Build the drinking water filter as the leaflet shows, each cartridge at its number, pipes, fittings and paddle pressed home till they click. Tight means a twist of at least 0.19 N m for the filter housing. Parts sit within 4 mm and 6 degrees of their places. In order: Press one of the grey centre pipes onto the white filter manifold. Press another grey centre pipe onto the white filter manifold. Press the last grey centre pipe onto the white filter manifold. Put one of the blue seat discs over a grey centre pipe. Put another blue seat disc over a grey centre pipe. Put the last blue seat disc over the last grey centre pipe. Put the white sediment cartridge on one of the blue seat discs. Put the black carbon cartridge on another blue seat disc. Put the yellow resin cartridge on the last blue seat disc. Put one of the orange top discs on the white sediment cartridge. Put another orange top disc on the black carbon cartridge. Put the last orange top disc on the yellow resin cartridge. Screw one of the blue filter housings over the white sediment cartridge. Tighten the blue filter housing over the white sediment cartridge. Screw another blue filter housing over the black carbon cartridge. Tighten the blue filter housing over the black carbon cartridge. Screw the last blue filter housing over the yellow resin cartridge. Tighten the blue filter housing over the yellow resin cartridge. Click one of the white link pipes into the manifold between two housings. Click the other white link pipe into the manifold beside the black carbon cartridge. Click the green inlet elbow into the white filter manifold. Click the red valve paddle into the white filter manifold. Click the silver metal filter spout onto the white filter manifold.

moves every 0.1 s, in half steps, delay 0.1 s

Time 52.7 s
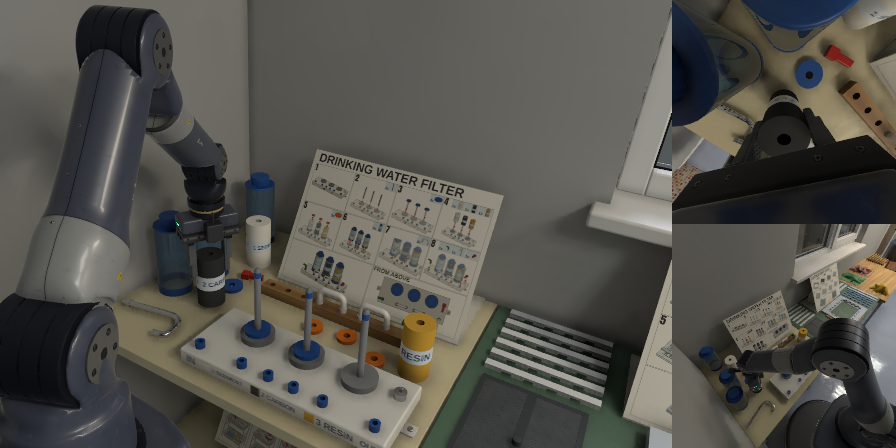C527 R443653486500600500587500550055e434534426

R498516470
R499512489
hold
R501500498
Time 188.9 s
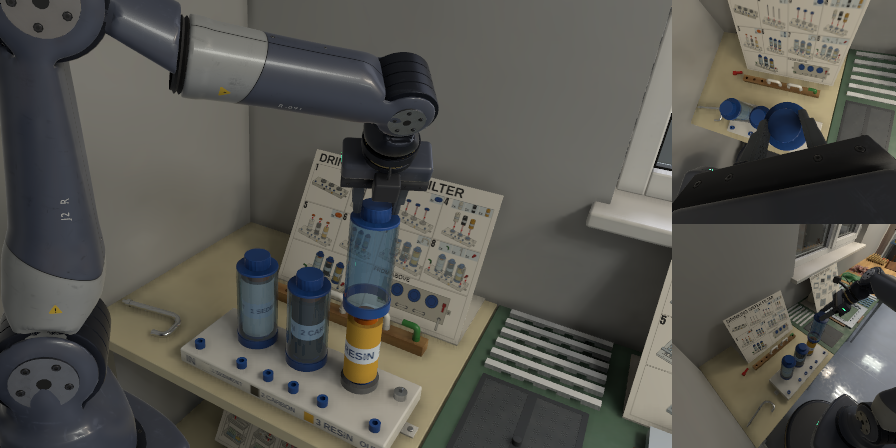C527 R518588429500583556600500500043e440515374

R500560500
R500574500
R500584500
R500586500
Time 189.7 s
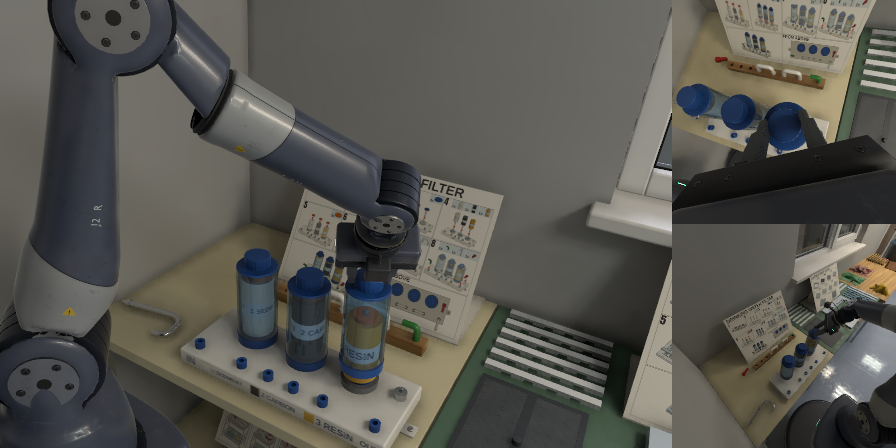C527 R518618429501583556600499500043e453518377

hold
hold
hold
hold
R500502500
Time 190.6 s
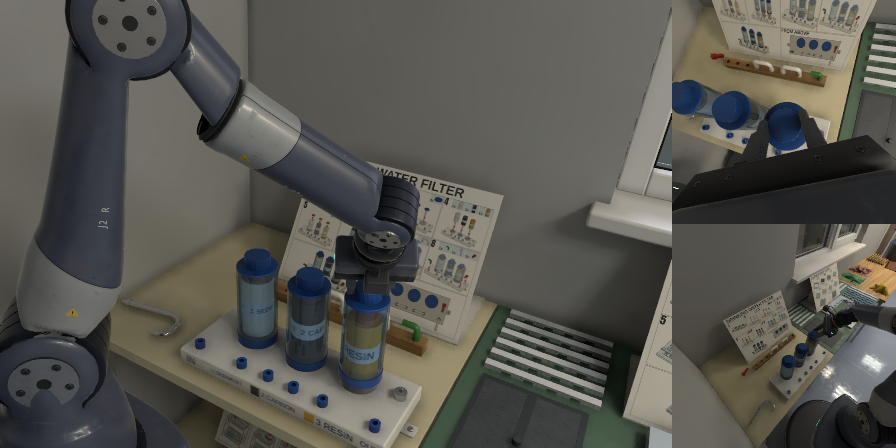C527 R518622429501583556600499500043e454519378

R500506500
hold
R500500500500508500500
R503500500499548502500
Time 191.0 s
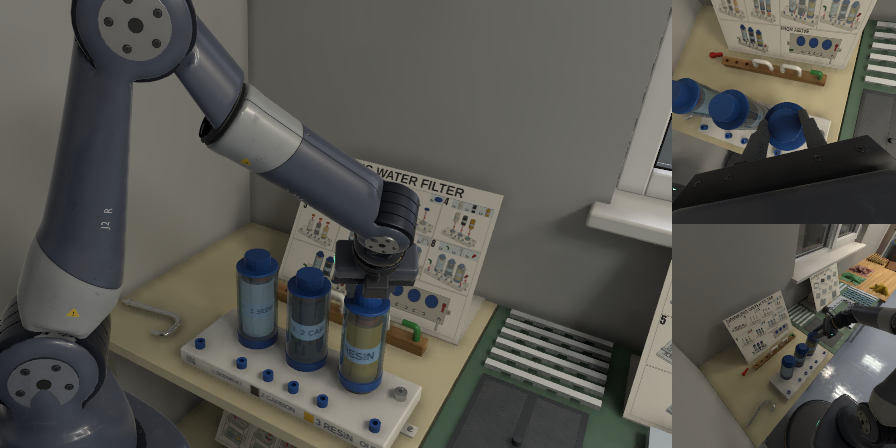C527 R518623429501583556600499499043e455519378

R506502499499586502500
R504502498499580502500
R503502500499560502500
R501502498499550502500
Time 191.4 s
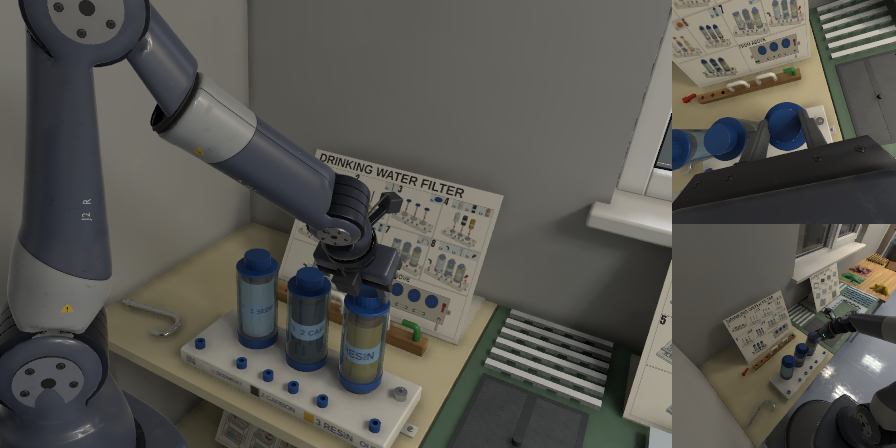C527 R519623429531583547584499446043e443516377

R502502497499548502500
R501502496499544502500
R501502496499540502500
R502502497500538500500
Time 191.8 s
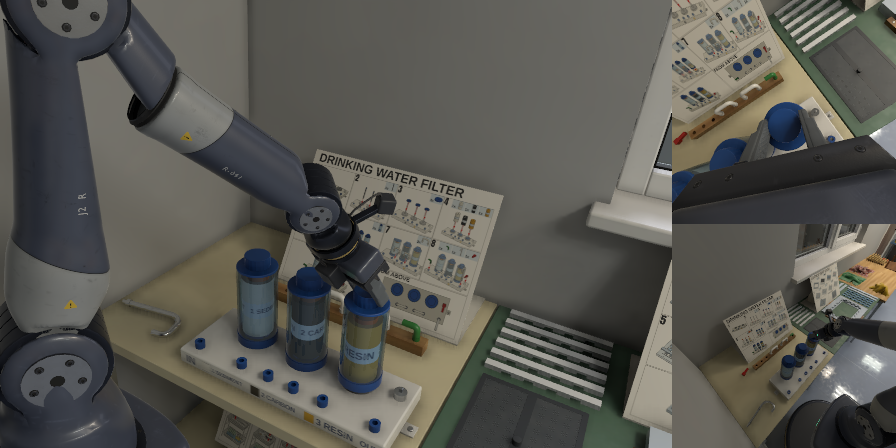C527 R519623428543583535564499423043e440515377

R501502496500538500500
R501502496500538500500
R501502496500538500500
R501502496500540500500
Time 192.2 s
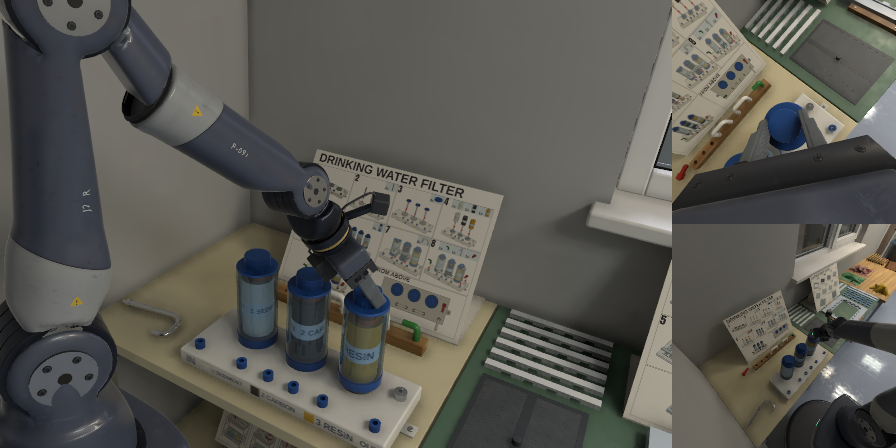C527 R519623428552583520537500407043e439516379

R502502494500550500500
R502502494500560500500
R502500494500564500500
R503500492500576500500
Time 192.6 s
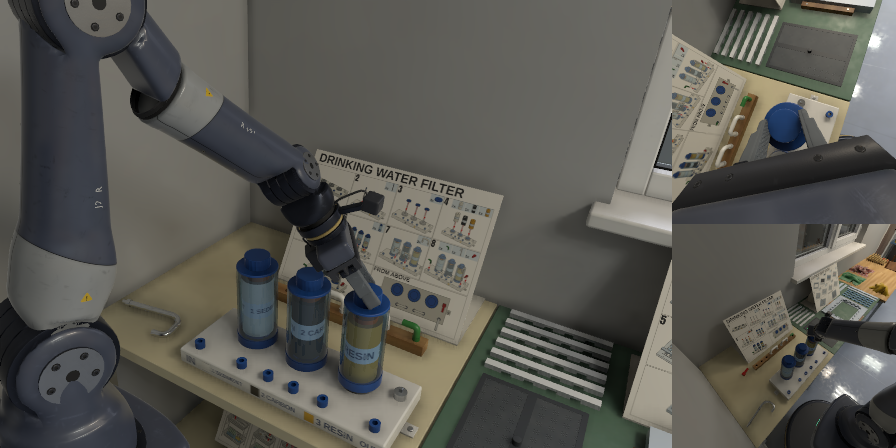C527 R519623427556583498496500400043e441517385

R502500491500598500500
R500500490500612500500
R499500492500614500500
R498500493500612497500
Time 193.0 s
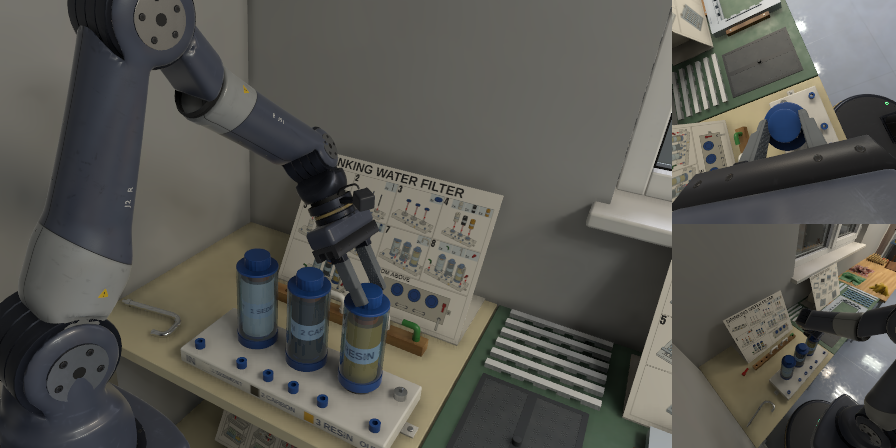C527 R519623426541584464434500425043e448521395

R497500495498612499500
R495500496498614499500
R497500498498612499500
R496500499498614499500
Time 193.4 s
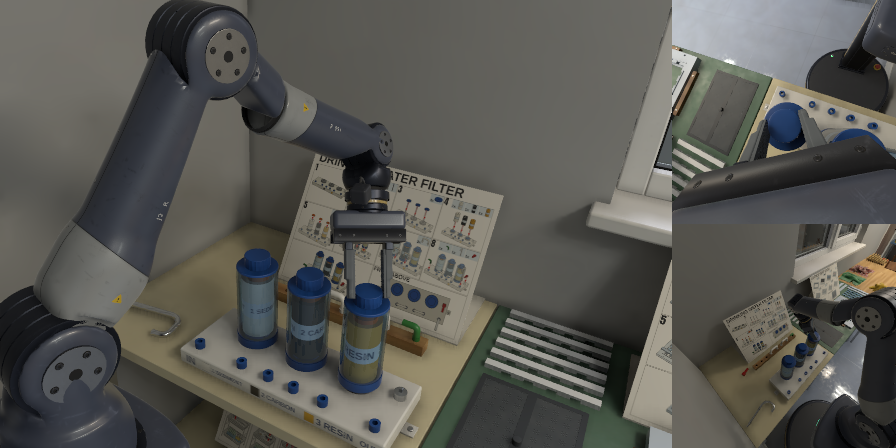C527 R517623426500583445400499500043e463530407

R497500500498614499500
R499498502498584499500
R500498500498536499500
hold
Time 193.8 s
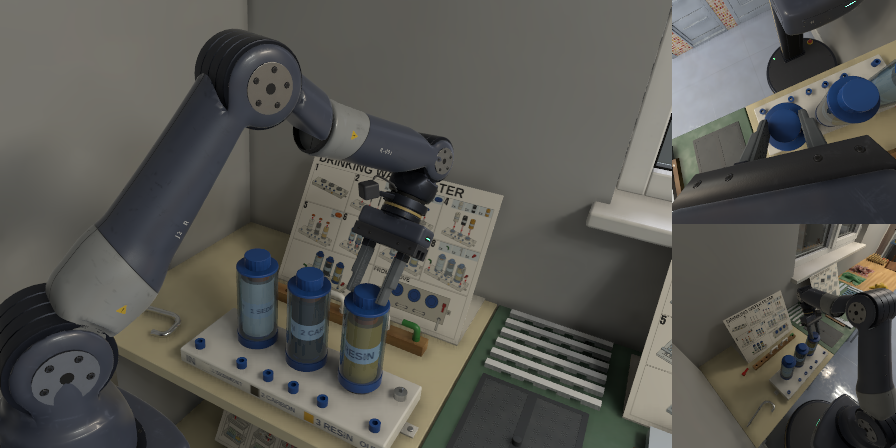C527 R516623426464583457423499563043e475538406

hold
R503500500500500497510
R503500500500500497509
R501498498
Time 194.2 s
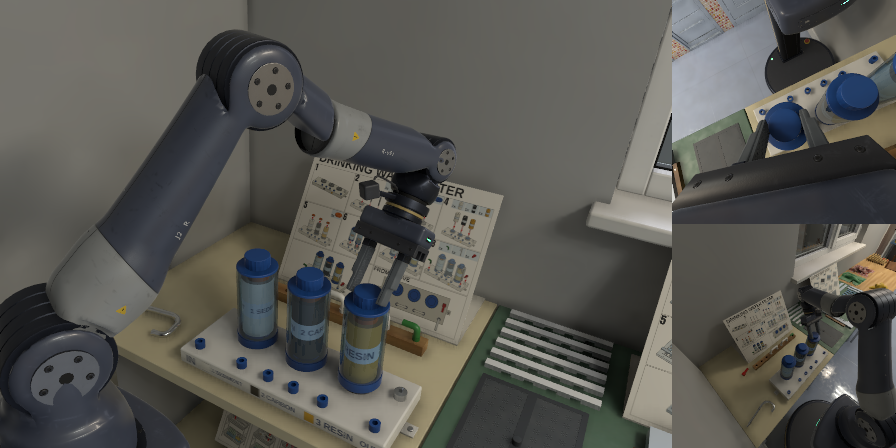C527 R517623426464583458423500564050e475538406

R498498499500500500500
R500498497503490500500
R501500496509450495500
R501502496517412491500
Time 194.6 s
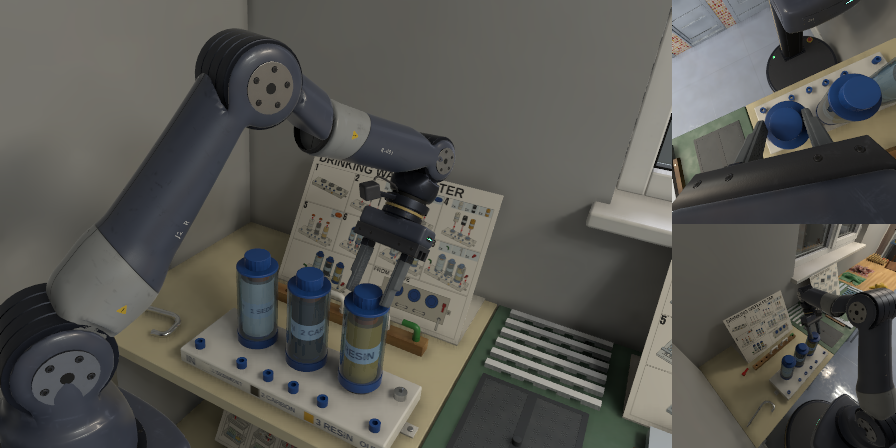C527 R517624426473585455414499551052e473536406

R501502498521396493500
R506500499522392497500
R504500501523390503500
R503502502522392507500
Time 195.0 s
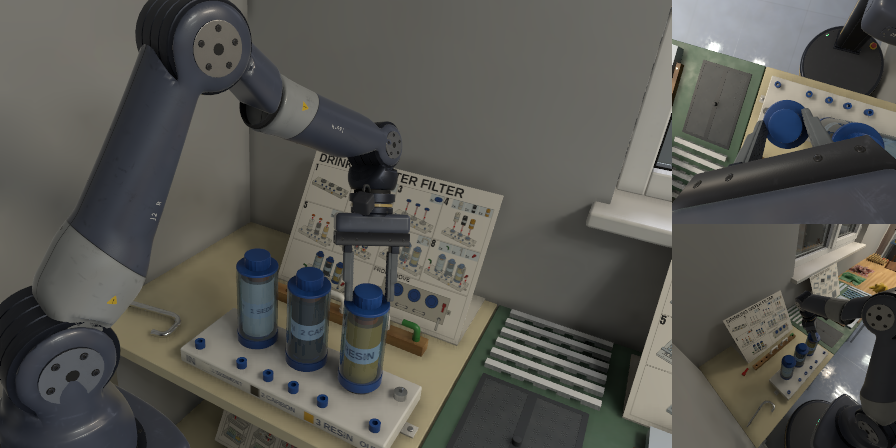C527 R518624426509593463404499473052e458525399

R502502504520392510500
R500502503517392514500
R499502502515396517500
R498502503511400519500
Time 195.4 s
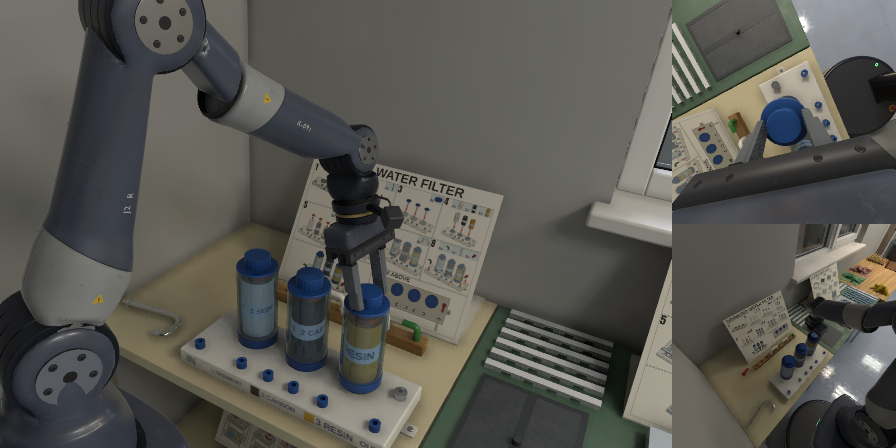C527 R518625427520597489452500412052e451520390

R498502503506398522500
R499502502501398521500
R499502502498394522500
R497500500494390521500
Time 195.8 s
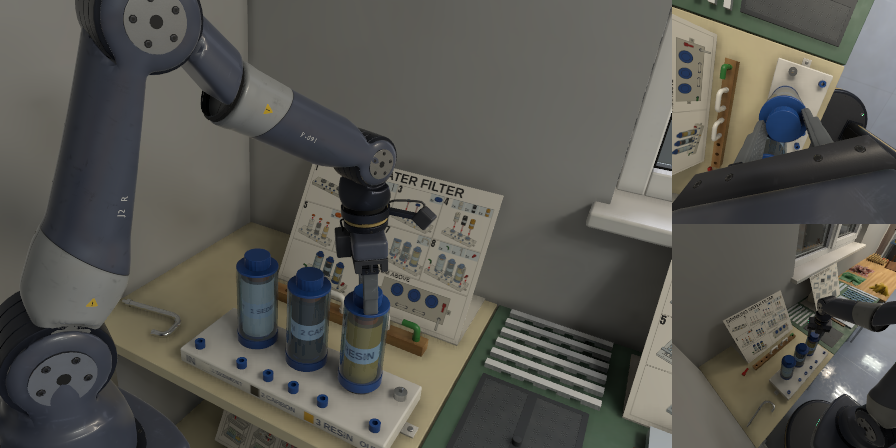C527 R518625427507600502528500404052e454520388

R497500498492392514500
R498500499495390506500
R498500499499392502500
R498500499500392500500
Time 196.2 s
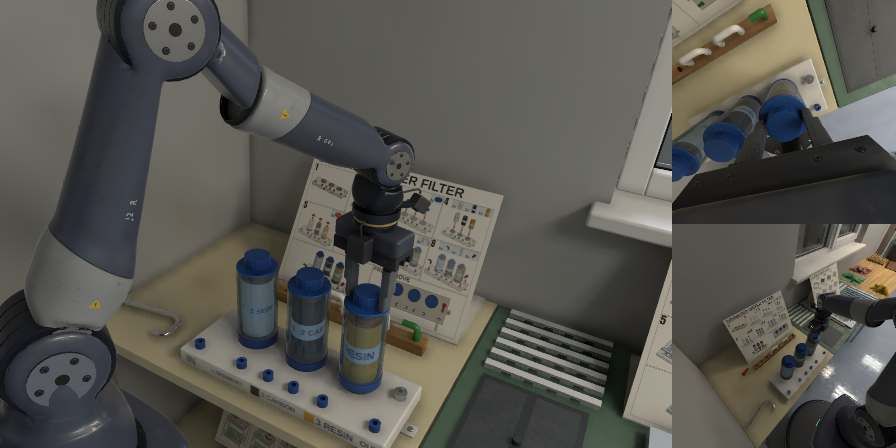C527 R517625427500600500589500455052e456522389

R500498500500392500500
R500498500500392500500
R500500497500392500500
R500500497500392500500
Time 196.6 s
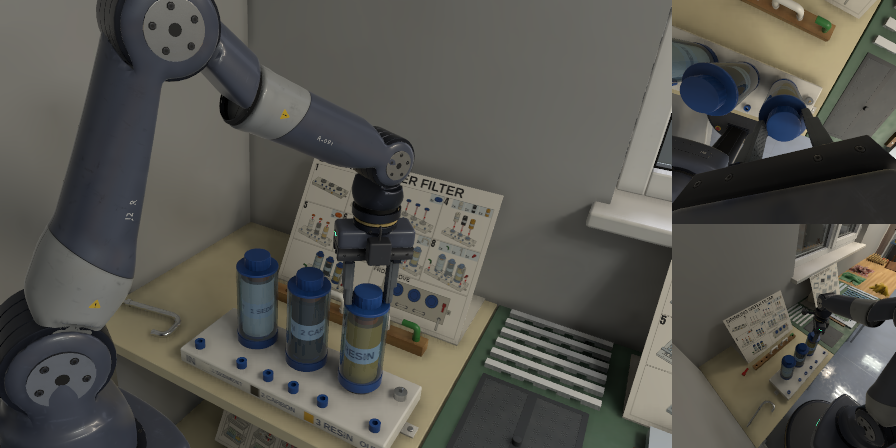C527 R518625427500600500594500534052e456521389

R500498500500392500500
R500498500500392500500
R498500499500390500500
R498500499500392500500
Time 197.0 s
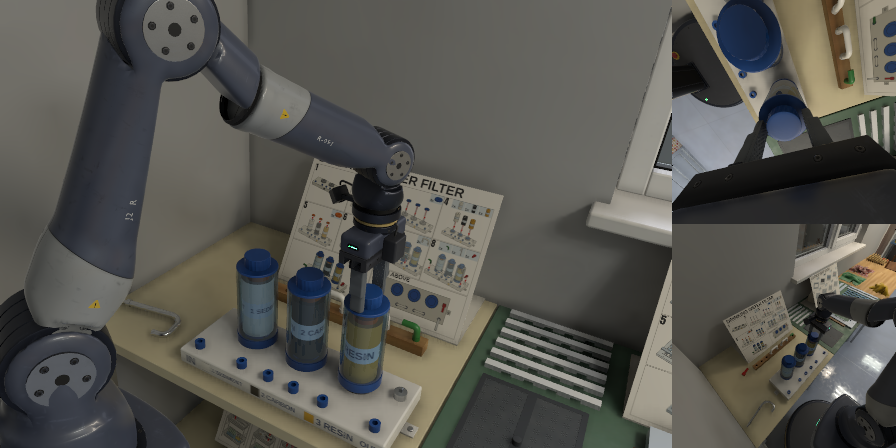C527 R518625427500600500540500592052e456521389

R500500500500392500500
R500498500500394500460
R498498499500426500460
R498500499500470500460
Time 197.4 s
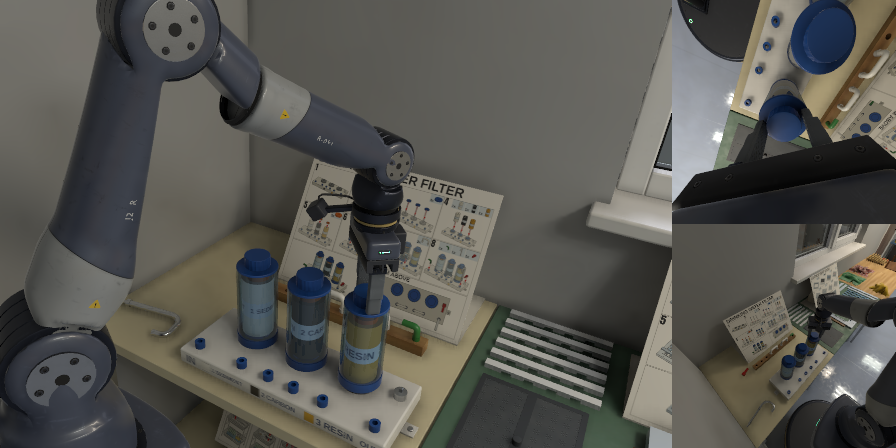C527 R517625427500600500470500595043e456521389

R500500497500494500490
R500500497500500500490
R500500497500502500490
hold
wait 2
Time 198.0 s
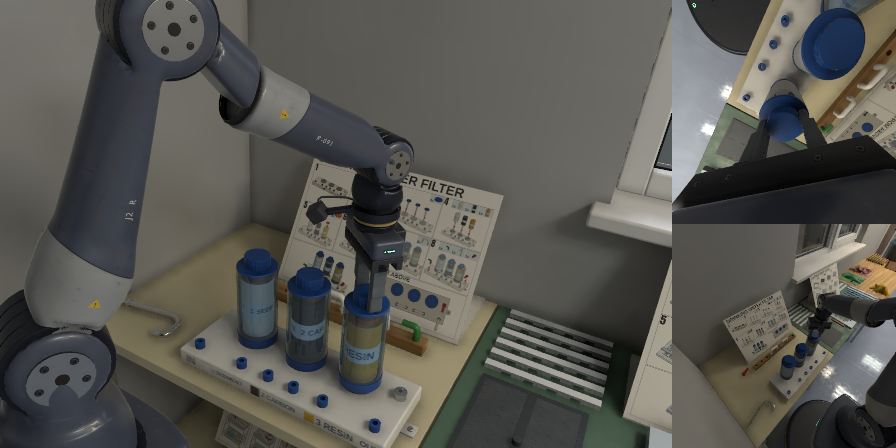C527 R517625427500600500468500595043e456521389

hold
R500500497500550500500
R500500497500600500500
R500500497500618500500
R500500497500620500500
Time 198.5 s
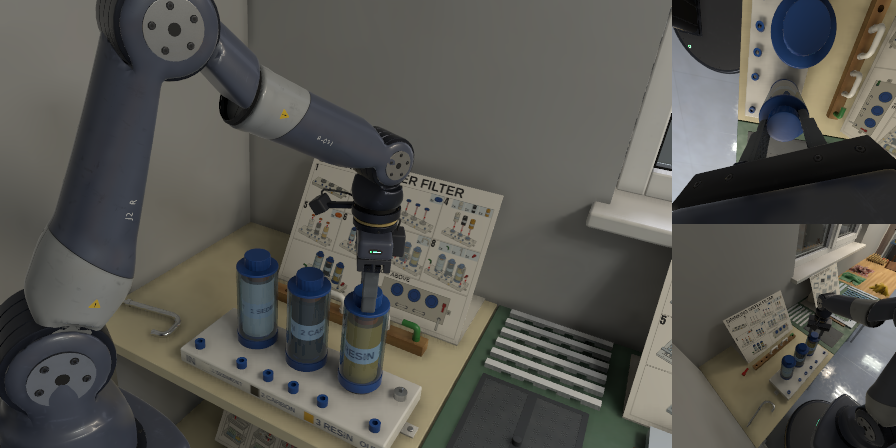C527 R517625427500600500524500597043e456521389

R500500497500622500500
R500500497500622500500
R500500497500622500500
R500500497500620500500
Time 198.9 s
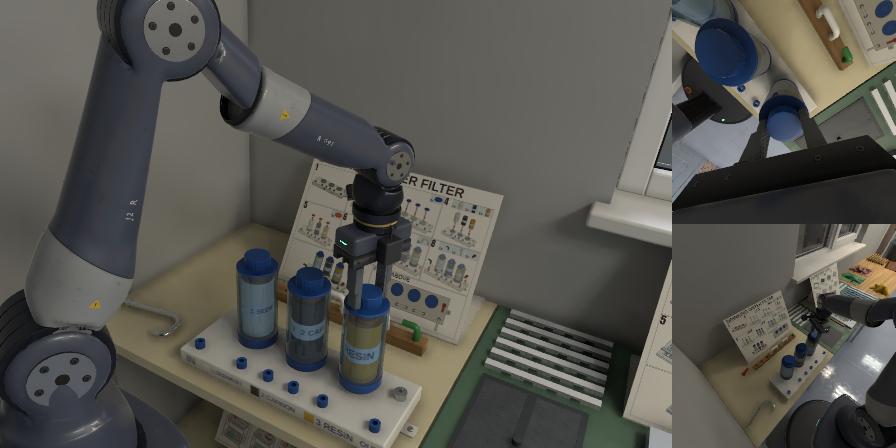C527 R518625427500600500591500541043e456522389

R500500497500620500500
R500500497500620500500
R500500497500622500500
R500500497498622499500
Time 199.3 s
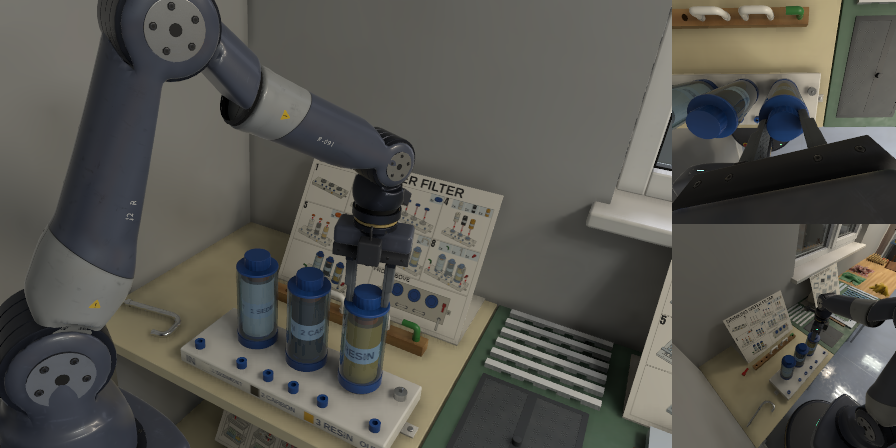C527 R518625427500600500589500454043e456522389

R500500497498620499500
R500500497498620499500
R500500497498618499500
R500500497498618499500
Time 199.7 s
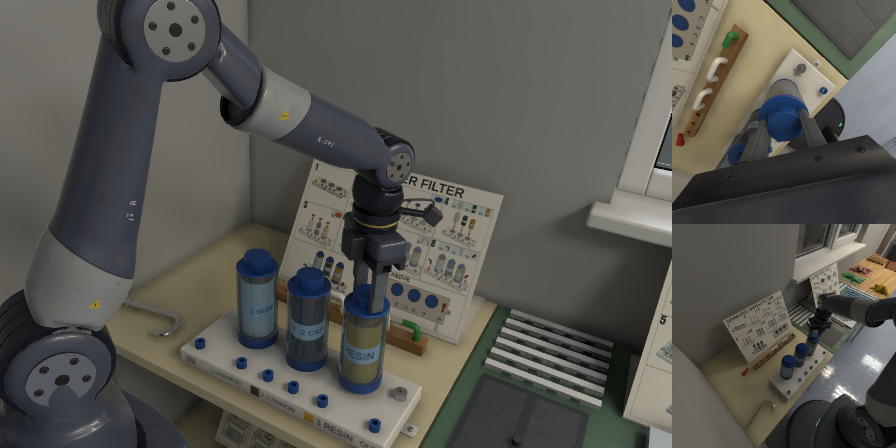C527 R518626427500600501531501405043e456522389

R500500497498620499500
R500500497498620499500
R500500497500618500500
R498500499500618500500
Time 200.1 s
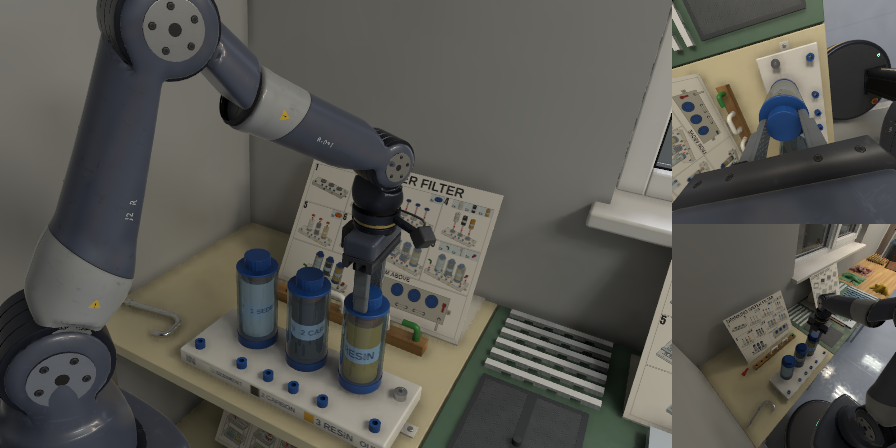C527 R518626427500600501436501423043e456521389

R498500499499620502500
R498500499499620502500
R498500499500618500500
R498500499500618500500
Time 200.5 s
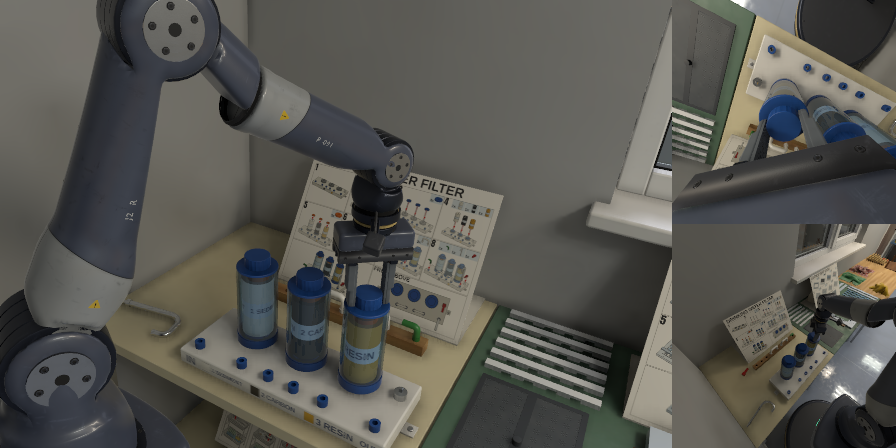C527 R518626427501600500400501502043e456521389

R500500497500618500500
R500500497500610500500
R500500497500568500500
R498500499500524500500
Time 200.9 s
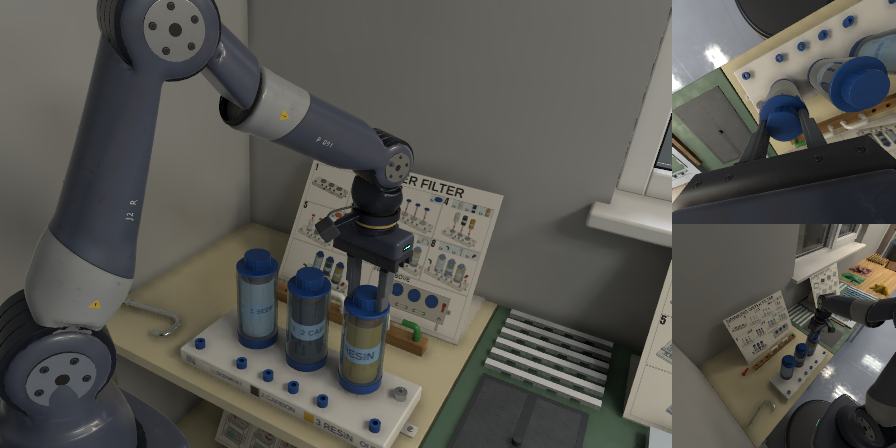C527 R518626427501600500427500569043e456522389

hold
hold
R500500497500500500510
R500500497500500500509
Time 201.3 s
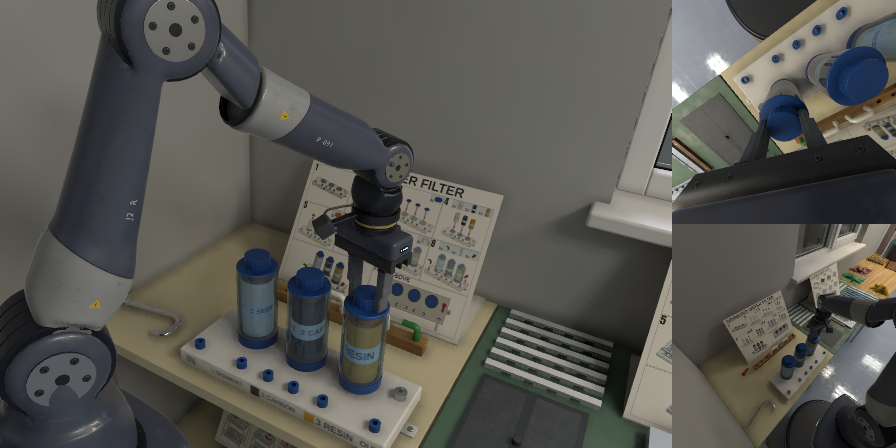C527 R518626427501600500429500570043e456522389

R500500500
hold
R500498500500492500500
R501498498500450500500
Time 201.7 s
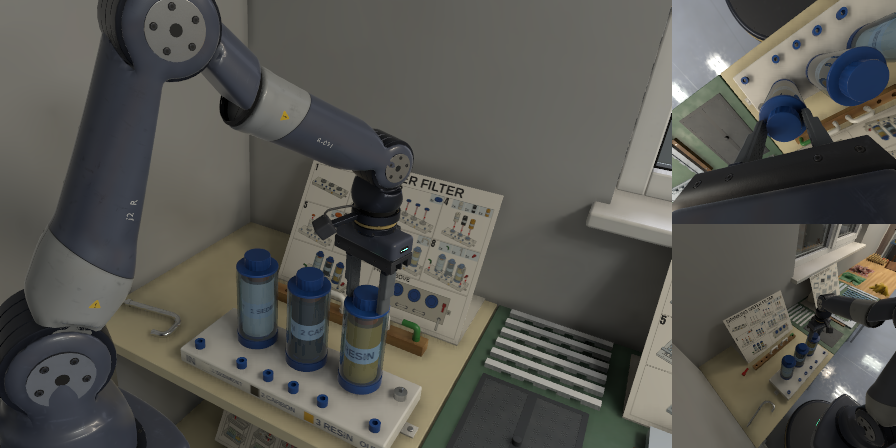C527 R517626427500600500427500569052e457522389

R501498498500406500500
R500498500500386500500
R500498500500380500500
R498500499500380500500
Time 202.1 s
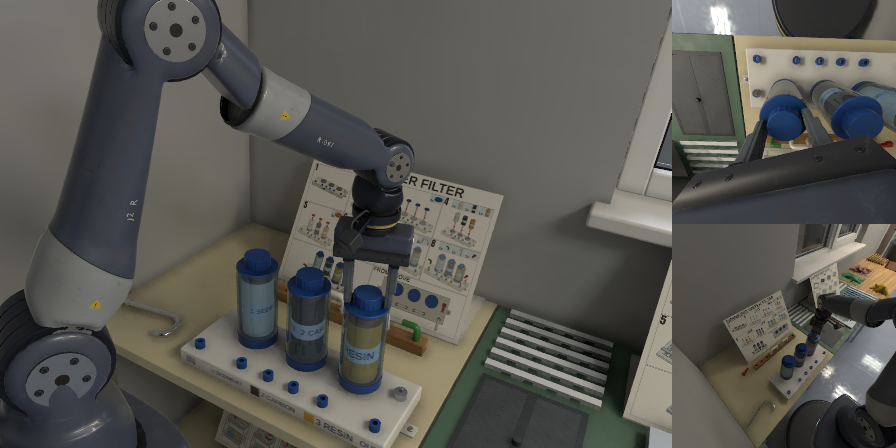C527 R518626427501600500400501496052e457522389

R498500499500382500500
R500498500499382502500
R500498500499382502500
R500500500500382500500
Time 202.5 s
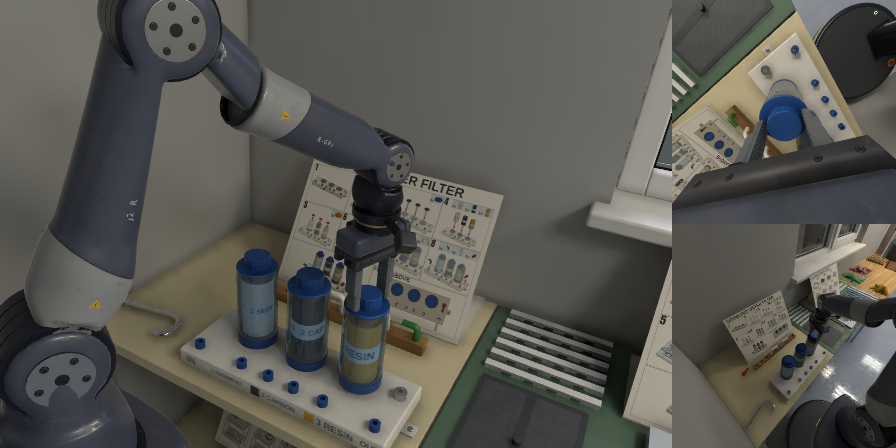C527 R518626427500600500439500420052e457522389

R498500499502380501500
R498498499500382500500
R501498498500382500500
R500498500500382500500
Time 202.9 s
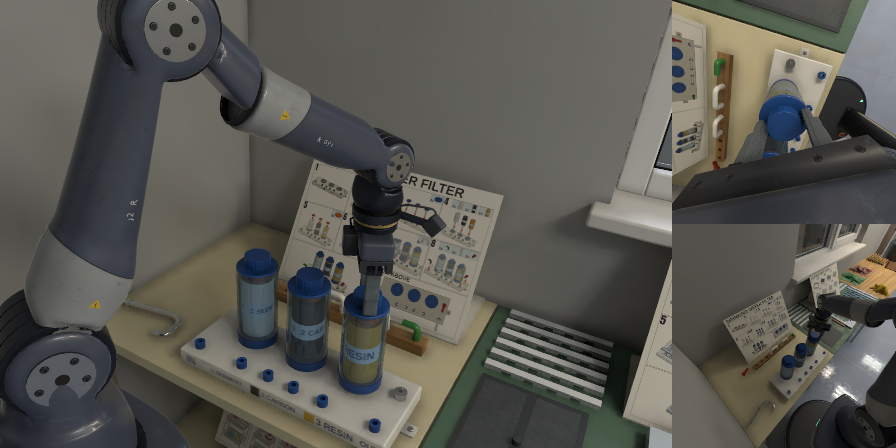C527 R518626427500600500525500403052e456522389

R498500499500382500500
R498500499500380500500
R501500498500380500500
R501500498500380500500
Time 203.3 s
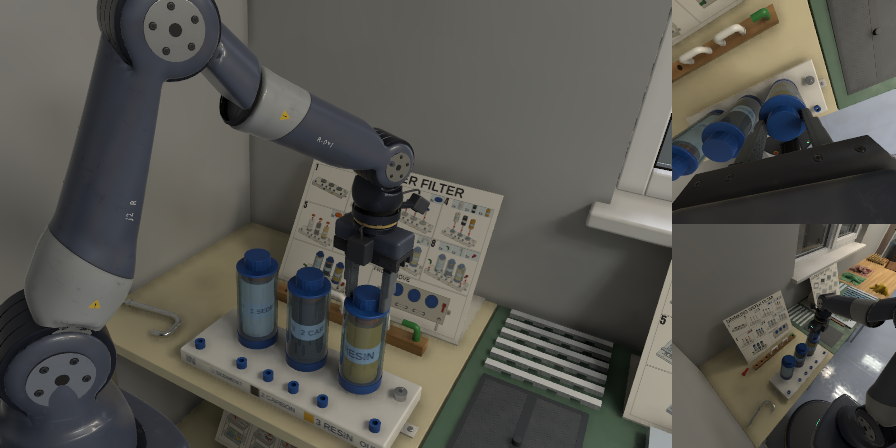C527 R518626427500600501591500459052e457522389

R498498499500382500500
R498498499500382500500
R500500500500380500500
R500500500500380500500
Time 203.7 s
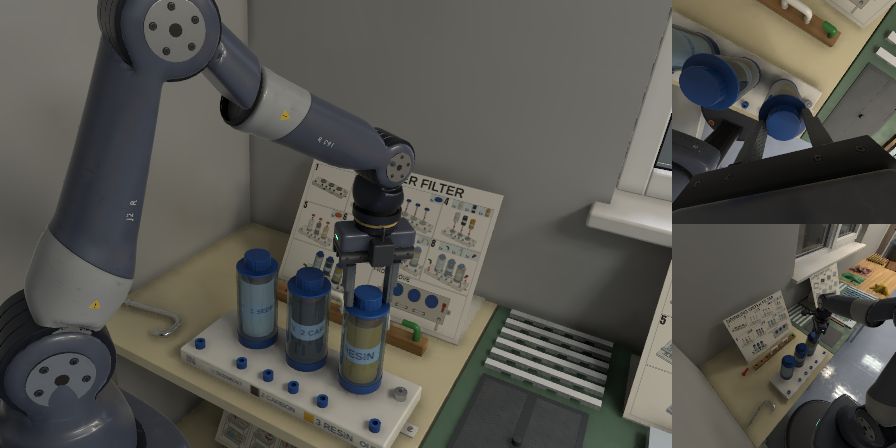C527 R518626427500600501589500545052e457522389

R498500499500380500500
R498498499500382500500
R500498500500384500500
R500500500500382500500
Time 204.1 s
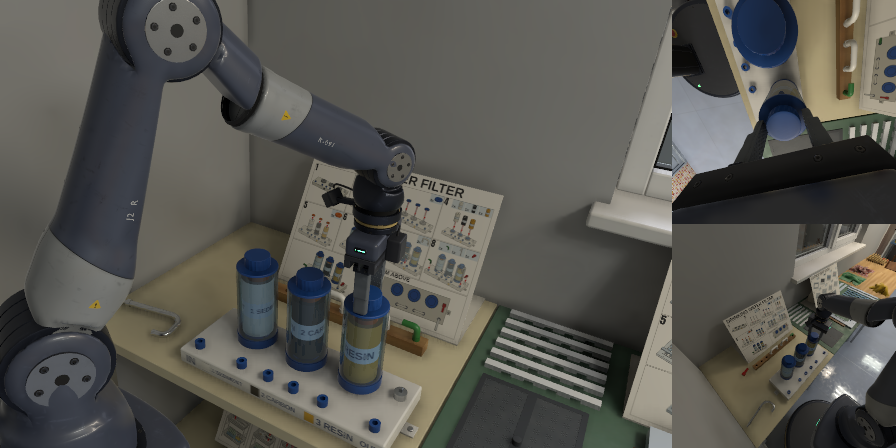C527 R518626427500600500520500598052e457522389

R500500497500390500460
R500500497501430498460
R500498500501476498460
R498498499500496500460
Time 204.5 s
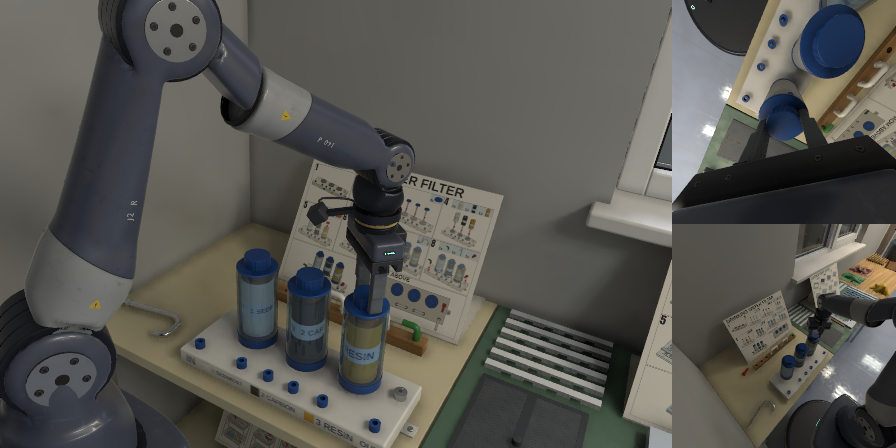C527 R518626427500600500468500595043e457522389

R498498499500508500490
R498498499500550500490
R498500499500596500490
R498500499500616500500
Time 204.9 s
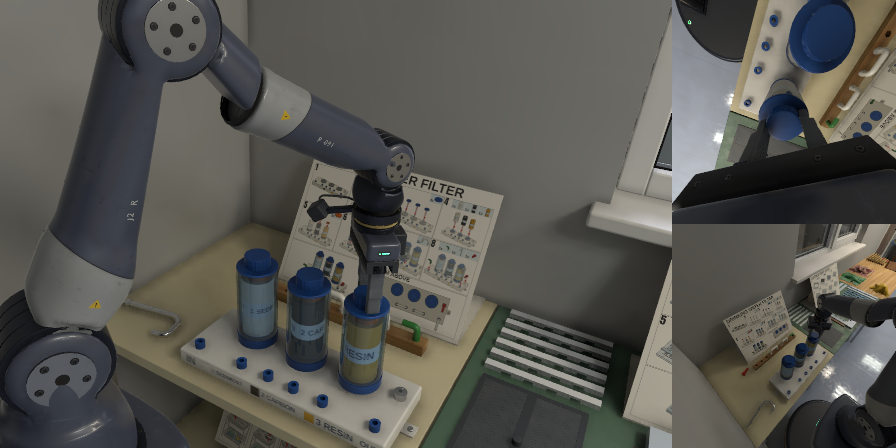C527 R518626427500600500493500600043e457522389

R498500499500618500500
R498500499500620500500
R500500500500620500500
R500500500500620500500
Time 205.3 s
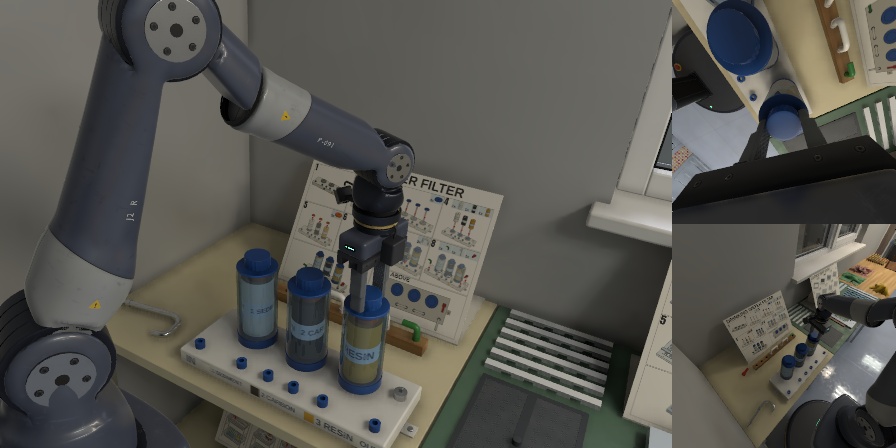C527 R518626427500600500573500568043e457522389

R500500500500618500500
R500500500500620500500
R502500501500620500500
R502500501500616500500
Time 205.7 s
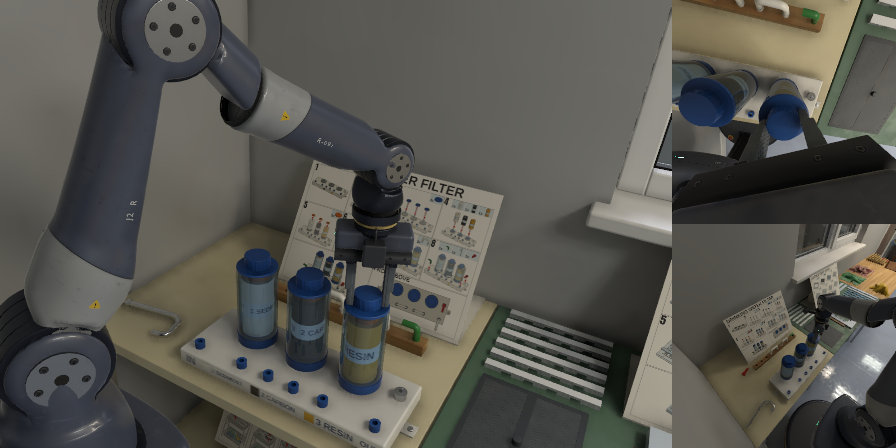C527 R518626427500600500599500486043e457522389

R502500501500618500500
R502500501500618500500
R502500501500620500500
R503500500500620500500
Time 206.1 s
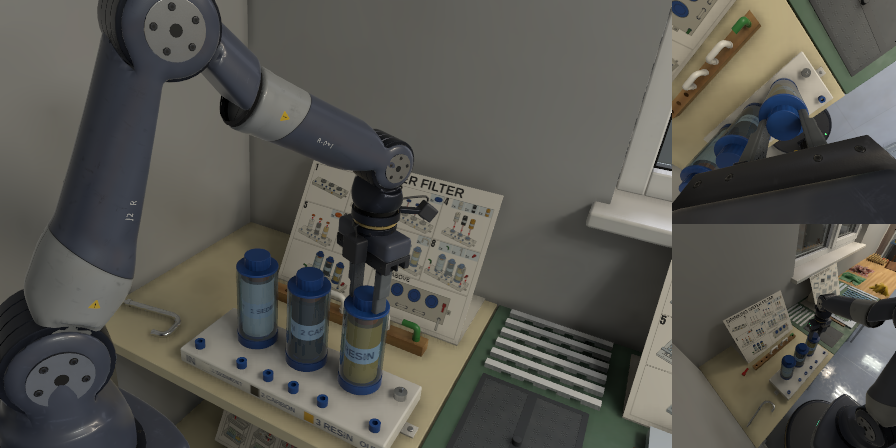C527 R517626427500600500541500409043e457522389

R503500500500620500500
R503500500500620500500
R503500500500616500500
R503500500498618499500
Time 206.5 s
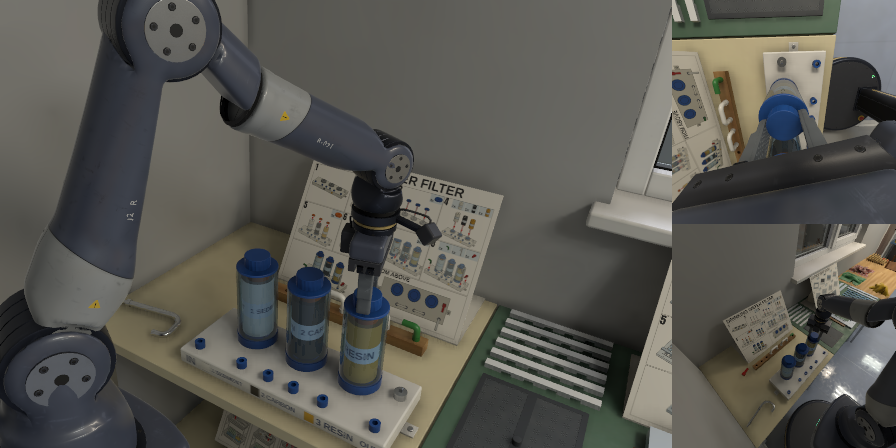C527 R517626427500600501455500411043e457522389

R504500498498620499500
R502500497500620500500
R502500497500620500500
R502500497500620500500
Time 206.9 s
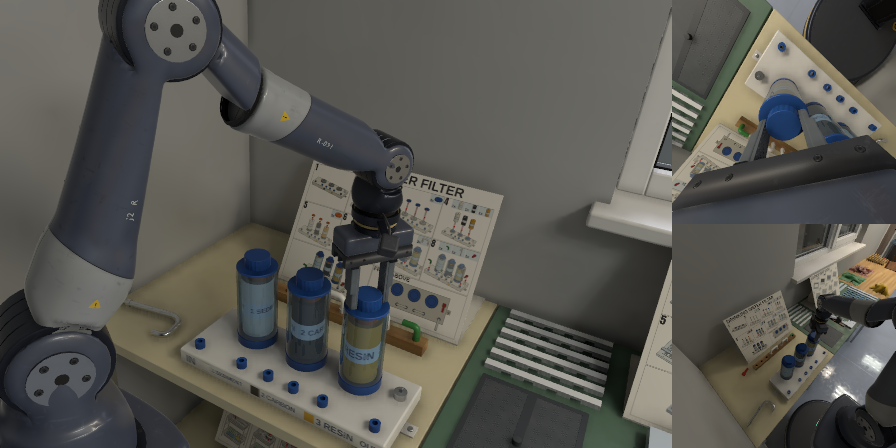C527 R517626428500600501402500480043e457522389

R502500497500620500500
R501500498500620500500
R500500497500612500500
R500498497500570500500
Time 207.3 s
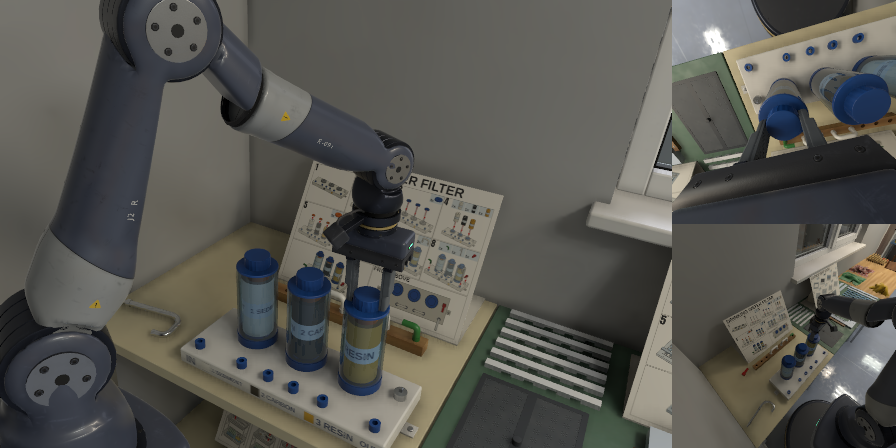C527 R518626428500600501422500562043e457522389

R500498497500524500500
hold
hold
R500498497500500500510
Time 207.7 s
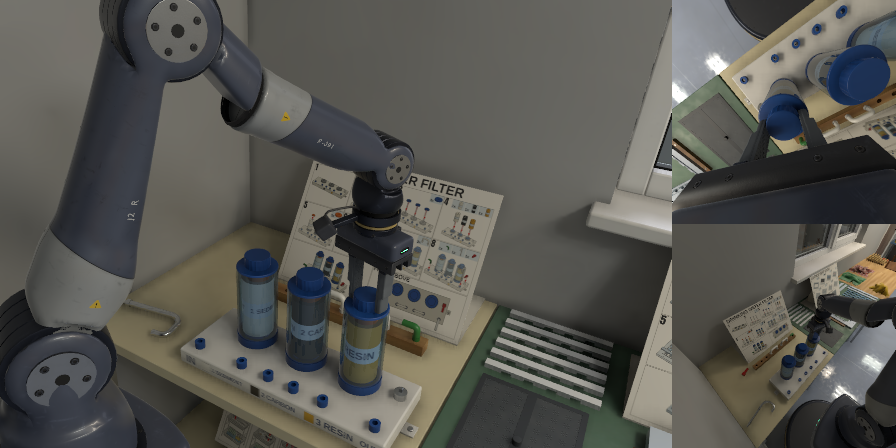C527 R518626428500600500429500571043e457522389

R500498497500500500509
hold
hold
R500500500500490500500
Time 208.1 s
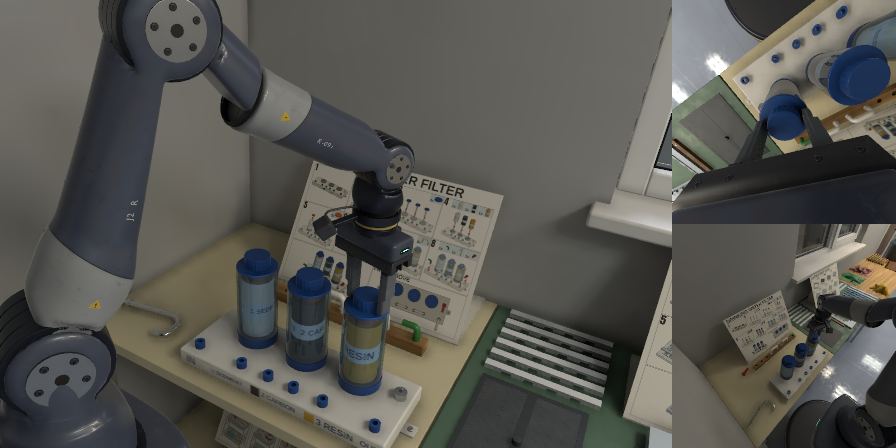C527 R518626427500600500429500571052e457522389

R500500500500450500500
R500500500500408500500
R498498499500388500500
R498498499500386500500
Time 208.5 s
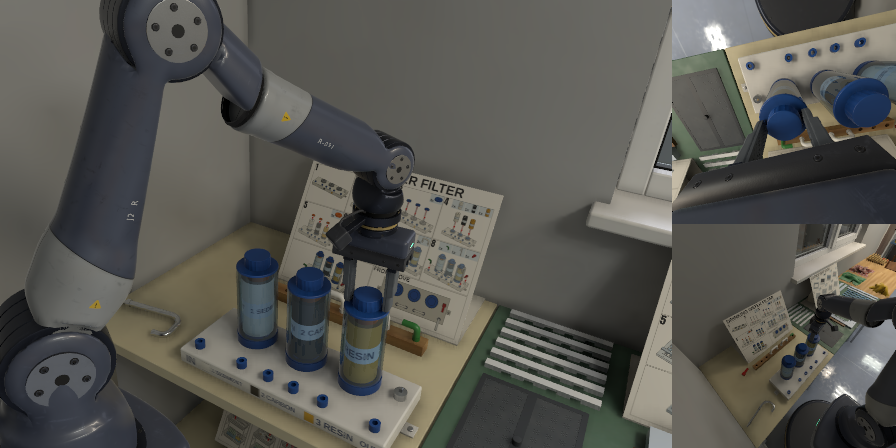C527 R518626427500600500402500521052e457522389

R501498498500384500500
R501500498500384500500
R498500499500384500500
R498500499500384500500
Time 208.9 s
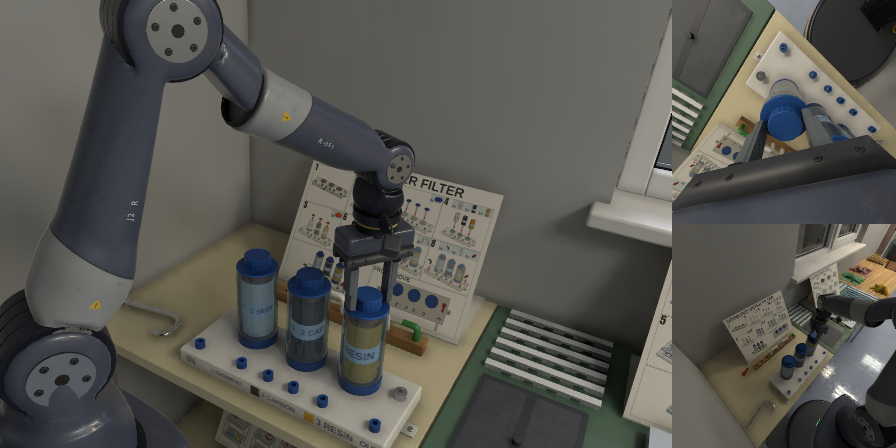C527 R518626427500600500421500439052e457522389

R500498500500382500500
R500498500500386500500
R498500499500386500500
R498500499500386500500
